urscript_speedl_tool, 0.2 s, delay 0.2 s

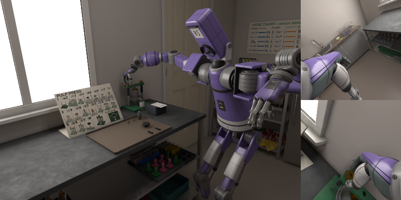R -201 390 1764, 0 100 0, -83 0 55, 23, tips 13 27 124, 24 66 126, 6 65 125, -10 40 63. L 371 289 686, 0 100 0, 84 0 55, 96, tips 15 12 123, 21 -106 124, 4 -106 125, -13 -107 122. Base. Camera 611, -1 29 96, 100 3 0

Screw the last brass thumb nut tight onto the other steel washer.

speedl(in_tool([-0.001, 0.000, -0.002, -0.01, 0.00, 0.05]), a=5) # right
rq_move(234) # right
set_thumb([0.000, 0.000, 0.000]) # right
set_index([0.000, 0.000, 0.000]) # right
set_middle([-0.004, 0.005, 0.003]) # right
set_ring([0.000, 0.000, -0.011]) # right
speedl(in_tool([0.000, 0.000, 0.000, 0.00, 0.00, 0.00]), a=5) # left
rq_move(0) # left
set_thumb([0.000, 0.000, 0.000]) # left
set_index([0.000, 0.000, 0.000]) # left
set_middle([0.000, 0.000, 0.000]) # left
set_ring([0.000, 0.000, 0.000]) # left
set_base([0.000, 0.000, 0.00])
